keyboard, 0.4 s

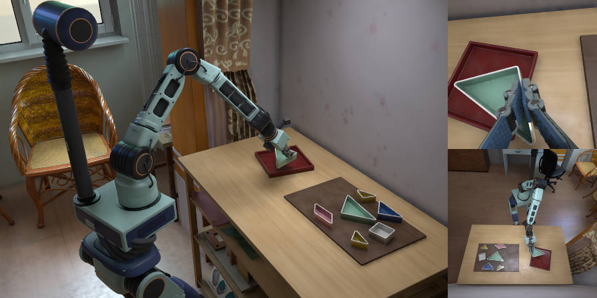R 227 909 1625, 47 77 43, 68 0 -74, 2. Base. Camera 1009, -2 47 88, 100 5 0

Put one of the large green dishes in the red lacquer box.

> a29 f14 w56 q13 x2
